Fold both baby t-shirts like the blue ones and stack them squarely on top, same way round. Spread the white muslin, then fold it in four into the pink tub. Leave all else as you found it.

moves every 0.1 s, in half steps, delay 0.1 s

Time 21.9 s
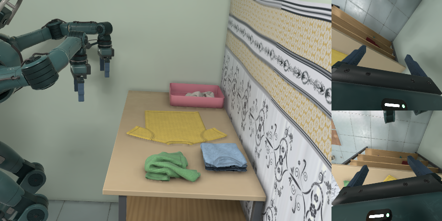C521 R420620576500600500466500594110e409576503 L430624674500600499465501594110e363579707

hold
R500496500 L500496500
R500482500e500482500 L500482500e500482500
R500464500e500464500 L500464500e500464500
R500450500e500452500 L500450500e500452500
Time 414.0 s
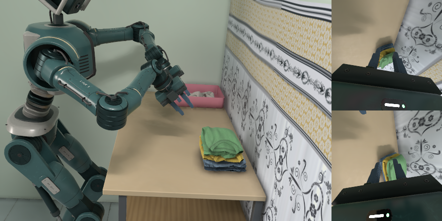C521 R525624564566574517574433504035e465597485 L526623597561574472576435495034e470571683

L521486576519522512500
L521488576521522511500
L519490577521522511500
L518490576521522511500
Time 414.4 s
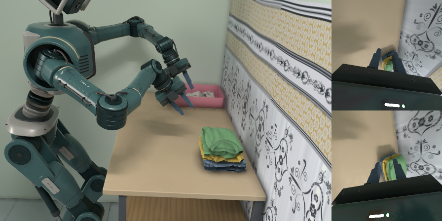C521 R525624564566574517574433504035e465597485 L530620613551582474578443474031e465567692

L518492576521524511500e484488519
L516494577521524511500e486490516
L516496577521522511500e490494511
L515498578521522511500e492498510
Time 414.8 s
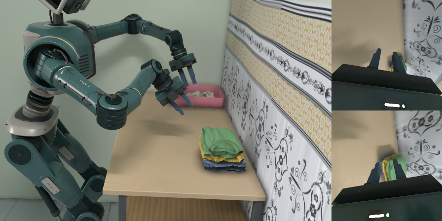C521 R525624564566574517574433504035e465597485 L534618629540589479576455454031e461565696

L514498576518520510500e492498510
L512500577517518508500e492500510
L513502579516516507500e492502510
L512504577516516507500e492504510
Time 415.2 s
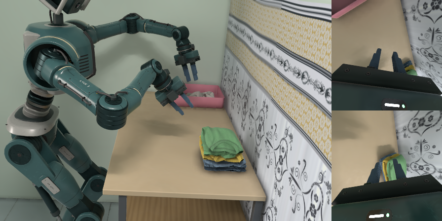C521 R525624564566574517574433504035e465597485 L536618645531594486571467438031e460564698

L511504575514516508500e494500506
L512506577514516508500
L512508577514516508500
L510510578514516508500
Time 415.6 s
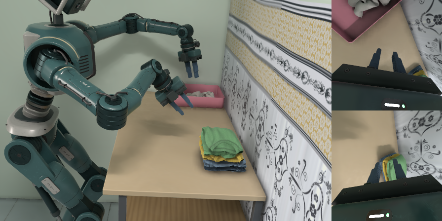C521 R525624564566574517574433504035e465597486 L539619661525597492564478427031e458565699

L508510577516516507500
L508510577516516507500
L508514577516514507500
L507514573514514508500e504502495
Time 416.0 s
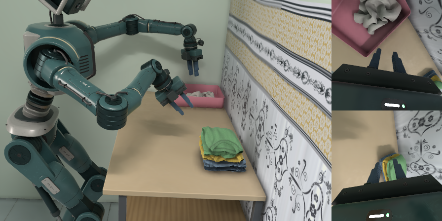C521 R525624564566574517574433504035e465597486 L540621677519598500556489418031e458567700

L503510547
L502502518503504501500
L501500502502500499500
hold
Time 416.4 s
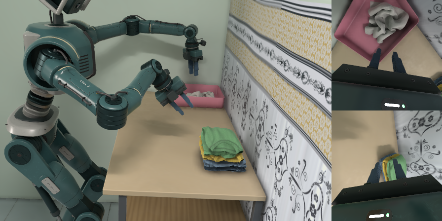C521 R525624564566574517574433504035e465597486 L541623688515599505551496414031e459567699

L500502500500500500500
L498514504499506503500
L497528507499512503500
L496542509499514503500
